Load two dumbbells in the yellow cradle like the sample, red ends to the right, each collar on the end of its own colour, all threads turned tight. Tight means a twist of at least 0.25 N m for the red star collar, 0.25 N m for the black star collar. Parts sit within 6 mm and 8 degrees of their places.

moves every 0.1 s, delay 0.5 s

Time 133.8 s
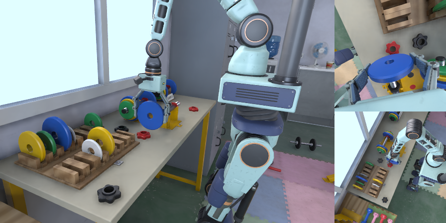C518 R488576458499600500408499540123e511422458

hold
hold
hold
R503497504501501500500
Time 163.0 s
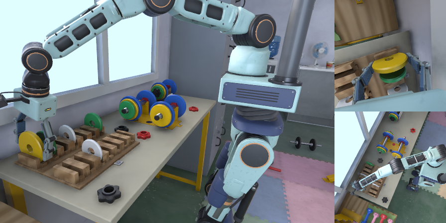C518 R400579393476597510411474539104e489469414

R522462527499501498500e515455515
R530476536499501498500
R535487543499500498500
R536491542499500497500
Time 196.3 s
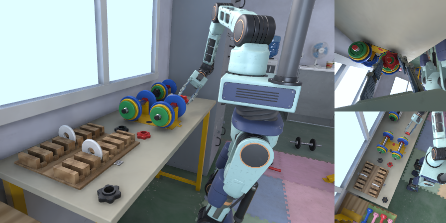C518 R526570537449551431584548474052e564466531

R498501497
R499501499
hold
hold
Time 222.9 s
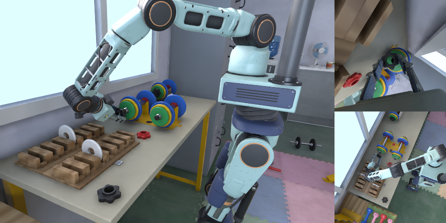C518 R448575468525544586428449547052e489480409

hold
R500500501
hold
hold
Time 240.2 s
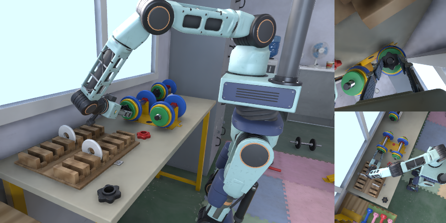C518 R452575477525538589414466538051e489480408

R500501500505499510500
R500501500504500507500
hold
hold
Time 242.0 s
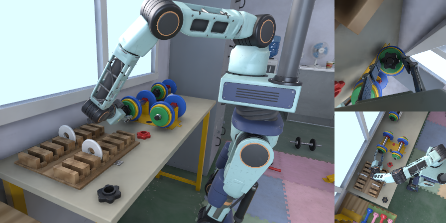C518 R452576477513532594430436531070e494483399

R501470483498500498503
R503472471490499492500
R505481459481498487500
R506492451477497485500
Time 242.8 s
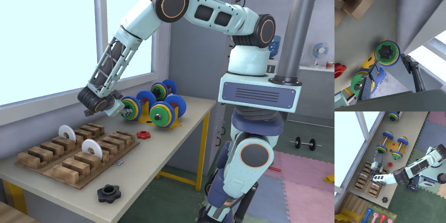C518 R453564465514540591425445536073e498464398

R507503446473490488500
R506503446473488490500e502481520
R506503447473487492500
R507503446472487493500
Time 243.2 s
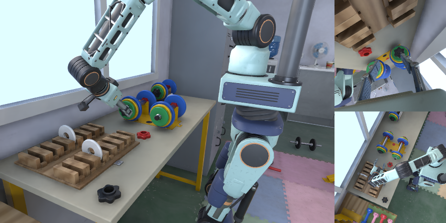C518 R456563443518567572412479542073e499449406

R506502446472486494500
R505502447473485496500
R506502445472485498500
R506502446472485500500
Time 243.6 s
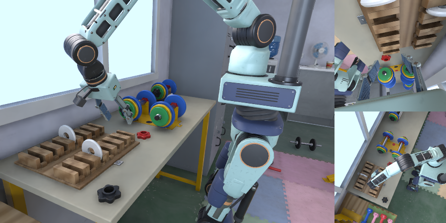C518 R458564419520587544404508528078e501440414

R506502446472485502500
R506504445472485504500
R506507448474486505500
R504517460479489505500
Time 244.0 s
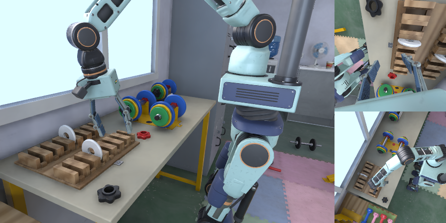C518 R461564396521597512402521499078e499436425

R503527474486493504500
R502526488493497502500
R501517496
R500509500
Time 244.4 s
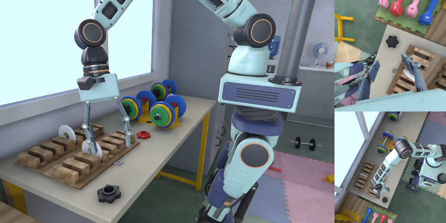C518 R464565373518596477405511470078e495440435

R500505501
hold
R500501500
hold
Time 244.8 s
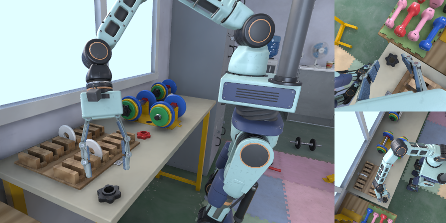C518 R465574363516592463408500460078e490449438

hold
hold
R500505501
R500511501499500500500
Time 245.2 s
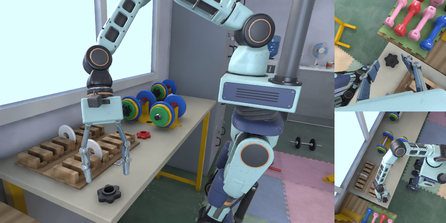C518 R465576363516592463408500461078e490450438

R499520500
R499524500
R500521500
R500514500
R500507500
hold
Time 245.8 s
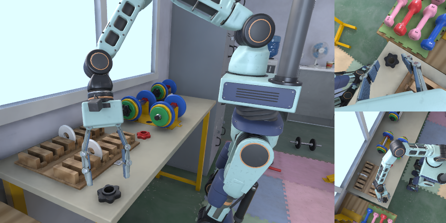C518 R464581363516591462408500461078e488454439

hold
R500500500500500500460
R500500500500500500460
R500500500500500500460
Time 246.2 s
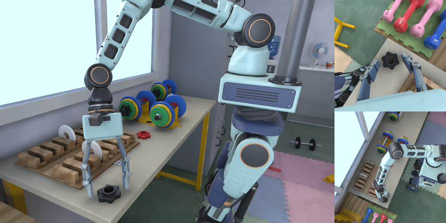C518 R465588363516591462408500461078e487459438

hold
hold
hold
hold
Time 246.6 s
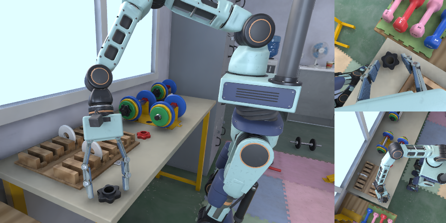C518 R465588363516591462408500461065e487459438

hold
R500494500
R500486501501501500500
R501475507504502498500
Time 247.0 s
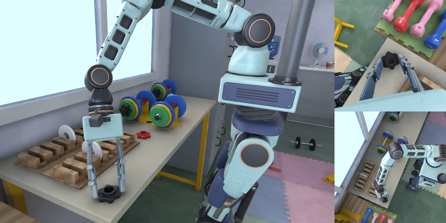C518 R464588363516591462408500461053e487459438

R504470516508504497500
R507476531516508494500
R512487544524511492500
R512493550528513493500
R512495552530514494500
R512496553531515496500e515494460
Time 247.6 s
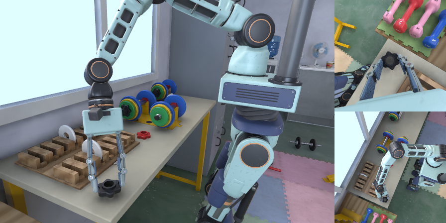C518 R465580365517592466407503463052e490449437

R512497553532514498500
R513496553532513501500
R513496553532513503500
R513496554532513505500
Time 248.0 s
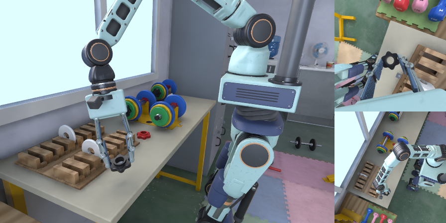C518 R470575384523597495404522484052e497440425

R512496553532511506500
R512496553532510508500
R513496553532509509500
R513495554532507511500
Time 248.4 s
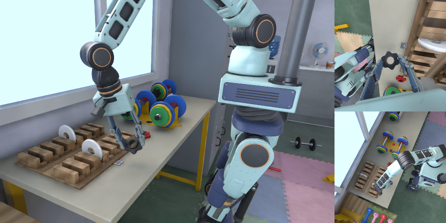C518 R475573406527590533404523516052e502441409

R512496552531505512500
R510504542525503511500
R508512533519502509500
R505512521511501505500
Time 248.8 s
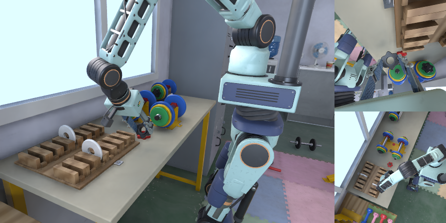C518 R481572429528570565408501538052e505449396

R504507512
R502503505
R501501503
R501500502
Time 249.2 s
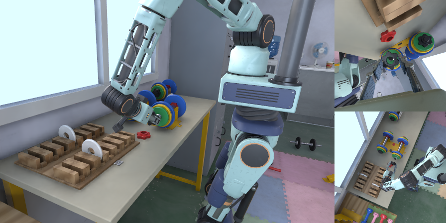C518 R486572449525543587413470540052e506465386

hold
hold
hold
hold
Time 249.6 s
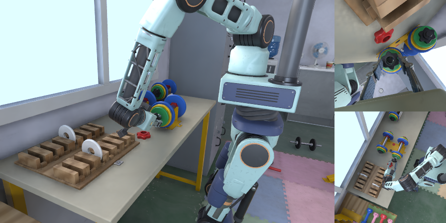C518 R487575453524539589414465538052e506469385

R502500501
R504500503
R505499505
R504499506
R503500505
R502500504501500500500
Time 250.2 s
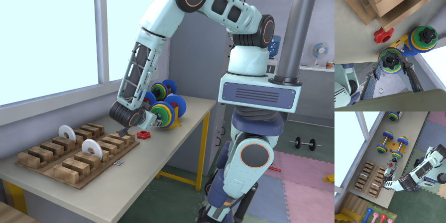C518 R487575454524539589414466538052e506468385

R502499503502500504500
R502499503504500509500
R502499503506500513500e515509482
R502499503508500516500
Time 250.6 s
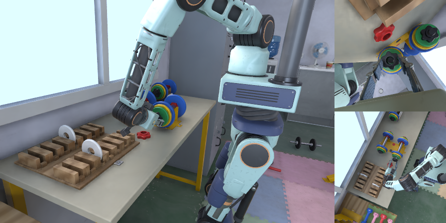C518 R489575456524539589414466538053e506468385

R502500503508500516500
R502499502507500514500
R501499500505500509500
R499499498
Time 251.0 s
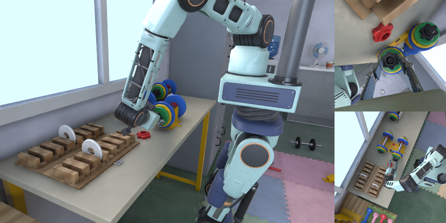C518 R490575456521537590418457537053e509470381

R498499497
R498499496
hold
hold
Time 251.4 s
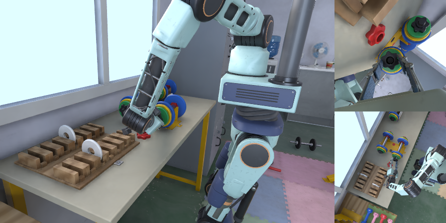C518 R490576456514532594429437532052e515475374

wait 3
R499499498
R500500499500500500515
hold
R500500499
R500500500
R501499500
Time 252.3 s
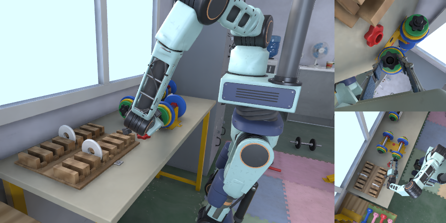C518 R490576456513532594430436532052e515475374

R506493498
R511486495500500499500
R514481493501503496500
R515482494502506493488
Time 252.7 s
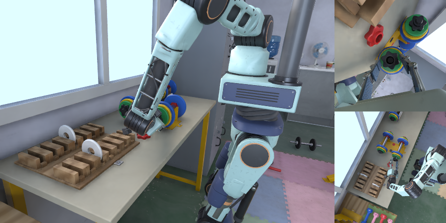C518 R490575456513532594430436532068e515475374

R513490496503509490500
R511498498503509490500
R506501500502506493500
hold
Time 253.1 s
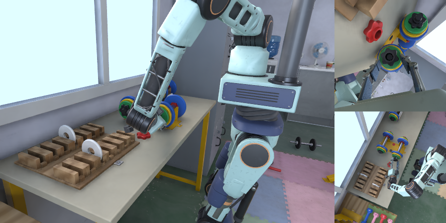C518 R493571454514532594429437532068e517469374

hold
R500500500500500500460
R500500500500500500460
R500500500500500500460
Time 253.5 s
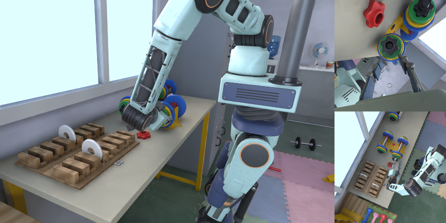C518 R498568453528526592425445538056e513470378

R500500500500500500460
R500500500500500500470
hold
hold
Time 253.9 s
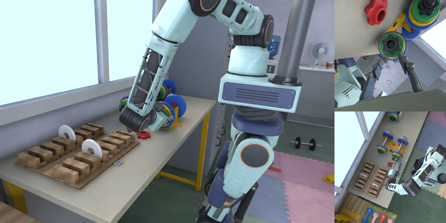C518 R499568453529525592425446539049e512471378

hold
R500501500
R500508499498501502500
R501517499495502502500
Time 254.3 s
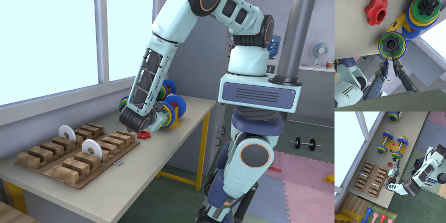C518 R499568453529525592425446539011e512471378

R500522499492503501500
R498523500489502499500
R494525502485498497500
R488526505483494496500
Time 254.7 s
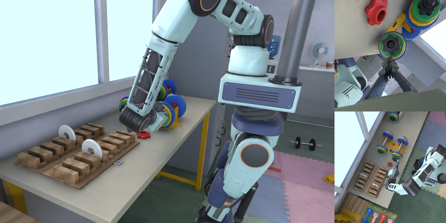C518 R499568453530525592425446539000e512471378

R482521509485490494500
R476514512489486493500
R472503513494485492500
R472492514499485492500
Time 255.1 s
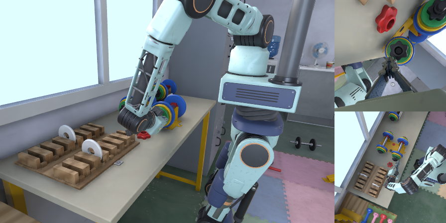C518 R498578453532537587427452548000e507470383

R476483511505488493500
R483475507510491495500
R493470504513496496500
R504469500513501496500
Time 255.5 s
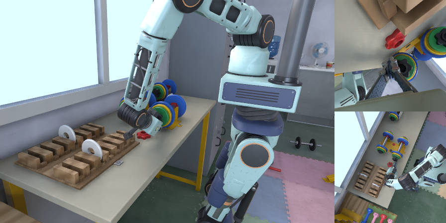C518 R490586457522551583415468543000e504468388

R513471497512505496500
R519475494510509497500e505501494
R525485491507512499500e501503498
R530497489503513500500e497501503
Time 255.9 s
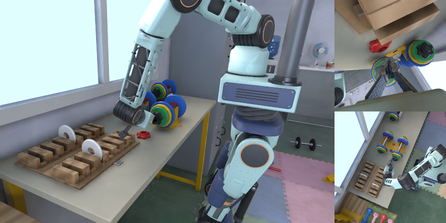C518 R481578461514542590407474526000e505469386

R530509489498513502500e495499506
R525517489494512504500e495496507
R516525492490509505500e494497508
R506531497488505506500
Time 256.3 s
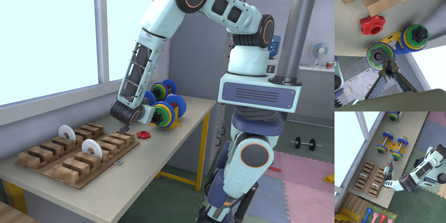C518 R486566459524527593408474531000e507469384

R496532501488499506500
R489529505489495505500
R482521509491491504500
R475512513494488503500
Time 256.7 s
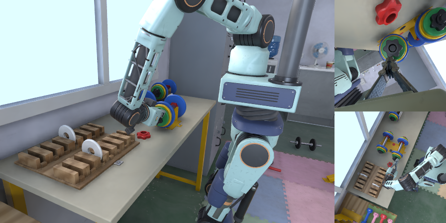C518 R498570454539532586416473548000e505468387

R471501514498486502500
R472491513503486500500
R477482510507489498500
R483474507511492497500
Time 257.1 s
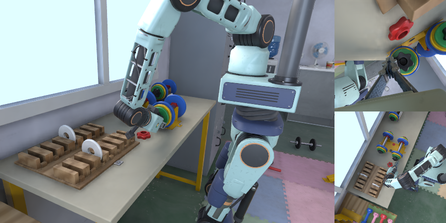C518 R496583455534549581417474550000e503468389

R494469504513496496500
R505470499513500495500
R513472496512506496500
R519476494510510497500
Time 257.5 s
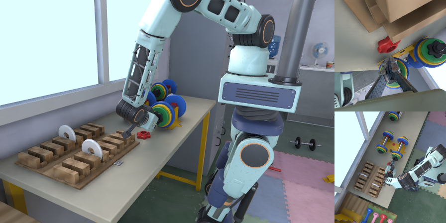C518 R484583461517550585409474533000e505469386

R526486491506512499500
R529496491503513500500
R520501494501509500500
hold
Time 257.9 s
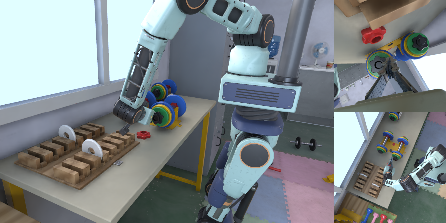C518 R483571462517533593407475525000e507469383

hold
R500500500
R502501499499501500500
R510508495497505502500
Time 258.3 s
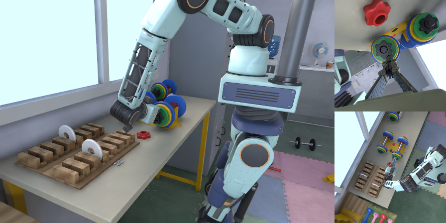C518 R493566458532525591412474539000e506469384

R517517492494508504500
R514526493490507505500e496498505
R505531497488503506500
R495531501488499506500
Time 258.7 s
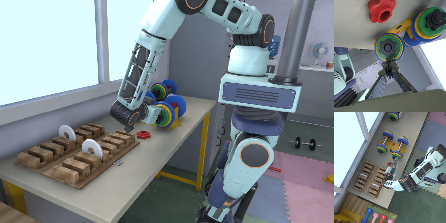C518 R494566457534526590412474541000e506469384

R489529505488495506500
R481520510491490505500
R475511513495487503500
R470500514499486501500
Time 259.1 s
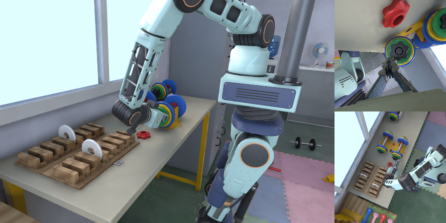C518 R499576455539539583418474551000e505468386

R472490513504487499500
R478481510508489498500
R485474507511492497500
R495468504513497496500
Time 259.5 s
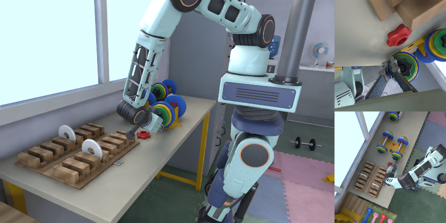C518 R492586458526552581414474544000e504468387

R506469500513501495500
R514472496512505496500
R520476493510510497500
R527487491506513499500
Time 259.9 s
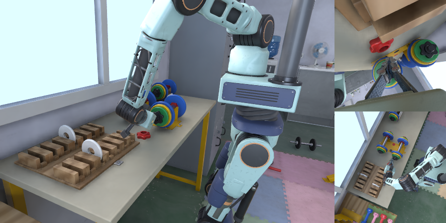C518 R482579463514544589408473527000e506470384

R531498490502514500500
R529510490497513502500
R524518490493512504500e495498506
R514526493490508505500
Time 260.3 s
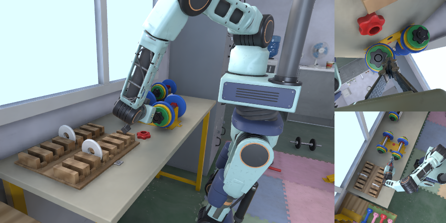C518 R486567461522527594408474529000e508470382

R505531497488503506500
R495532502488498506500
R488528505489494505500
R480520510492491504500
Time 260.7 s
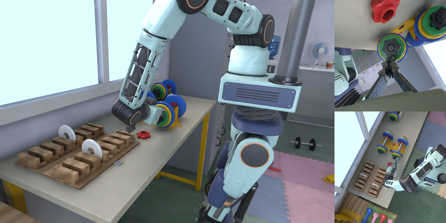C518 R498570457538531587416473547000e507469384

R474511512495488503500
R470499514499486501500
R472489513504487500500
R479481510508489498500
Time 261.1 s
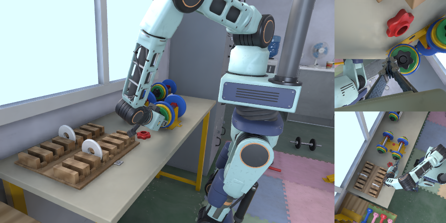C518 R497583457534548581417474550000e504469387

R485473506511492496500
R496469503513497493500
R506470499512502491500
R514473495510507489500
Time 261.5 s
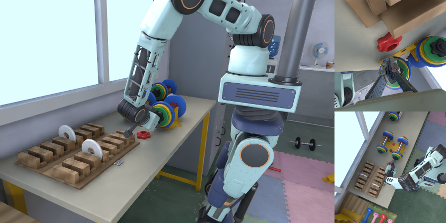C518 R486584463518550584410474535000e505469385

R521476492507511490500
R527488491502513491500
R529499490499514493500e491500510
R526508491496513495500e491502510
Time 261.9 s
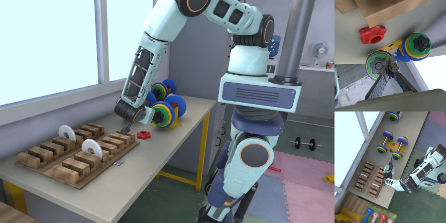C518 R483572464517534592406478526000e507471383

R520510493495510497500e492500510
R511500497e498495504
R500488500501499500500e505490497
R492487503498496499500
